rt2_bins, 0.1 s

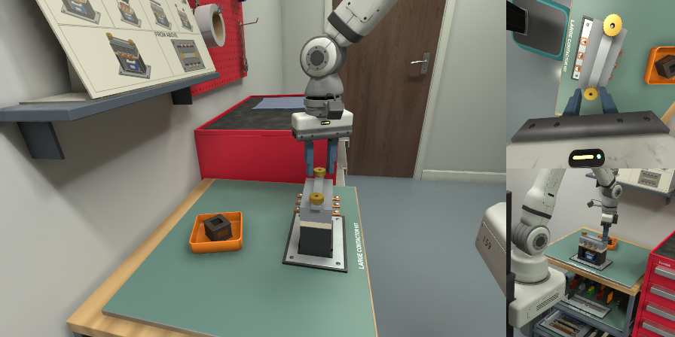R 475 -86 955, 0 0 -100, 92 40 0, 34. Base. Camera 429 458 1199, 31 -86 -40, -95 -31 -7

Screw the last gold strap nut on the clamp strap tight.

0 128 128 128 128 128 170 176 128 128 128
